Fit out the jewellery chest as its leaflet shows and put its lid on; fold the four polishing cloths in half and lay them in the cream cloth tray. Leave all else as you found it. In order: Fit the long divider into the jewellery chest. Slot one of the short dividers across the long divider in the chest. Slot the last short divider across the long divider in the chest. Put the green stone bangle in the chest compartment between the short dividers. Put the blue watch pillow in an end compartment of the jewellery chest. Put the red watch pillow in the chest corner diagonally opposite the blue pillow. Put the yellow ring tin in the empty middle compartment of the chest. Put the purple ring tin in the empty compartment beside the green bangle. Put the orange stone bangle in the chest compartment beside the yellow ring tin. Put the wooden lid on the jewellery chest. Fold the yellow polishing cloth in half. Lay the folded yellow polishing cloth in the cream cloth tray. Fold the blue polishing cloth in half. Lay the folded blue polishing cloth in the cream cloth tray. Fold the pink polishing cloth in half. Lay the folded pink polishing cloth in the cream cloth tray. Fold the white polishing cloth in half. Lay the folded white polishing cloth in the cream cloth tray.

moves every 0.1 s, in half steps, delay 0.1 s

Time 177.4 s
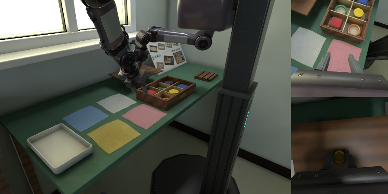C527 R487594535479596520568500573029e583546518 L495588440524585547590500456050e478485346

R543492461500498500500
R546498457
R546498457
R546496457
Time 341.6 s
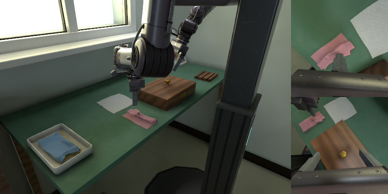C527 R531574487456588485468500595110e619472528 L489604438499600491494509599000e505529363

L513500496498536500500
L513502494498536500500
L515502496498538500500
L515502494498536500500
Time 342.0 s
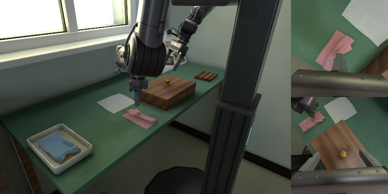C527 R531574487456588485468500595110e619472528 L492604438496599490522511597000e501528363

L513502494498536500500
L513502496498538500500
L513506496498538500500
L513516496496536499500
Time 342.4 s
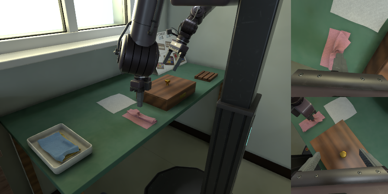C527 R531574487456588485468500595110e619472528 L495605437493599490549512586000e496527364

L511524496496534501500
L505530495498520502500
L501530496500506500500
L500526498
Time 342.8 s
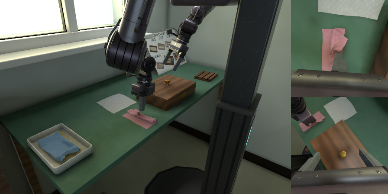C527 R531574487456588485468500595110e619472528 L496611437490599489565515575000e489526366

L500522498
L500516498
L500512498
L500508498
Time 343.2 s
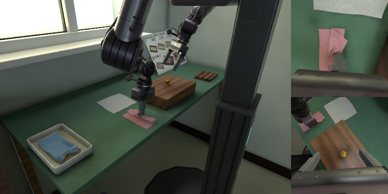C527 R531574487456588485468500595110e619472528 L496615437491599489565514575000e487525367

L502504498
L500504498e491496505
hold
hold
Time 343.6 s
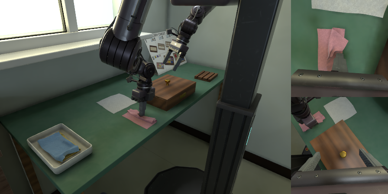C527 R531574487456588485468500595110e619471528 L496617437491599489565514575000e486524368

hold
L497502491502500498512
L494502489507500495519
L492502487507500495500
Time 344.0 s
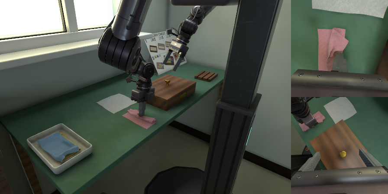C527 R531574487456588485468500595110e619472528 L496617436492599491565512575000e485524368

L492502489505500497526
L494502489
L497502493503500496518
L499504496
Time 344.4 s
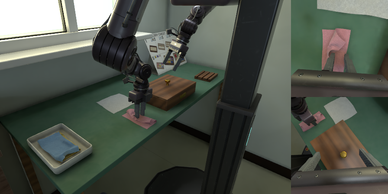C527 R531574487456588485468500595110e619472528 L494616434494600493565509576031e483522364

L499504496502500498507
L497502491
L497504493502500498507
L495502491
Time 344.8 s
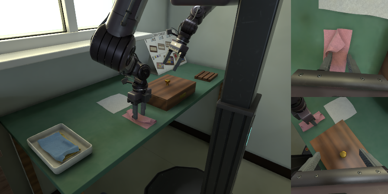C527 R531574487456588485468500595110e619472528 L493616433496600495565507576040e482522362

L495502491502500498507
L493502491
L495502491500500500507
L494502489500500500500
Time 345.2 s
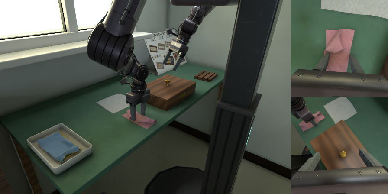C527 R531574487456588485468500595110e619471528 L492617432497600496565505576059e481521360

L495504493
L495502493
hold
L497502493500500500500
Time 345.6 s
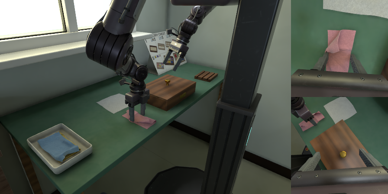C527 R531574487456588485468500595110e619471528 L492617431497600497565504576061e480520359

hold
L499502496
hold
L499500496500500500503
L497494493
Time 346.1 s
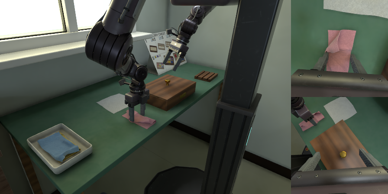C527 R531574487456588485468500595110e619472528 L491617431498600497565504576061e480520359

L495488493500500500505
L495478493502500498500
L497470493505500497500
L499464494505500497500
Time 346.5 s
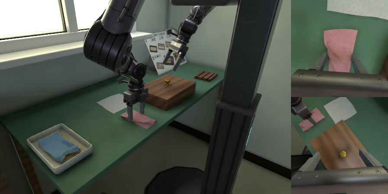C527 R531574487456588485468500595110e619471528 L490613430498600498565502576066e480520357

L501462494502500498494e496494489
L503462496
L504470499
L504486499
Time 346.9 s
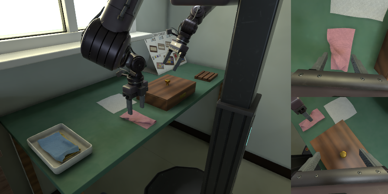C527 R531574487456588485468500595110e619471528 L491605429500600500565500576066e480518354

hold
hold
hold
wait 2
L520502491498502502460
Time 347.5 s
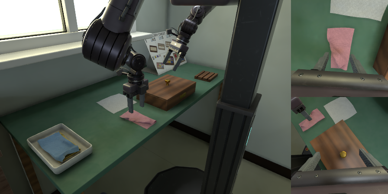C527 R531574487456588485468500595110e619471528 L491604429500600500565501576060e480519354

L537504486495504505460
L543506483495506507460
L543506483493506507500
L544506481493506505460
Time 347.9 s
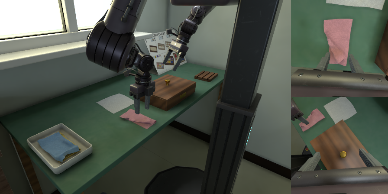C527 R531574487456588485468500595110e619471528 L498605427496600496568506573045e482520354

L542506481493506505463
L541506483495506507500
L539508484495506507500
L524520490
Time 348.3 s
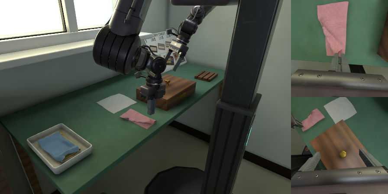C527 R531574487456588485468500595110e619471528 L507607424492599492570512570006e485521355

L509530495
L500532498
L498528498
L500522498e487500516
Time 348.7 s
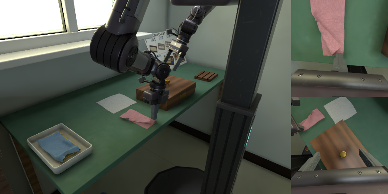C527 R531574487456588485468500595110e619472528 L510613423490599490571514569000e483521357

L500516498
L500510498
L500506498
L500506498
